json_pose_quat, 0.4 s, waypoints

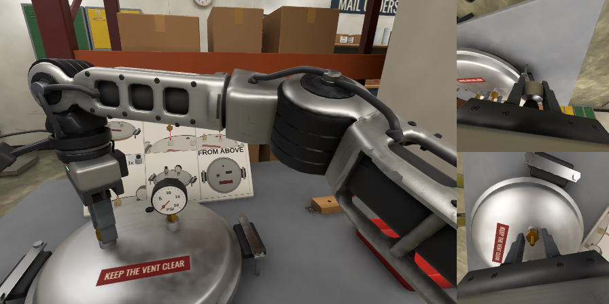R 455 84 103, 0 -1 -100, 89 46 0, 34. L 360 265 120, 44 -24 -87, 48 88 0, 33. Base. Head -15 21. Camera 130 -25 332, 90 -25 -35, -27 -96 0
{"right": {"position": [0.455, 0.084, 0.103], "rotation": [0.001, 0.518, 0.856, -0.003], "gripper": 0.034}, "left": {"position": [0.360, 0.265, 0.120], "rotation": [0.250, 0.238, 0.936, -0.065], "gripper": 0.033}, "base": [0.000, 0.000, 0.000], "head": [-0.269, 0.359]}

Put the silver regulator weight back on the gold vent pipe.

{"right": {"rotation": [0.002, 0.107, 0.994, -0.002]}, "left": {"position": [0.360, 0.265, 0.121], "gripper": 0.000}}
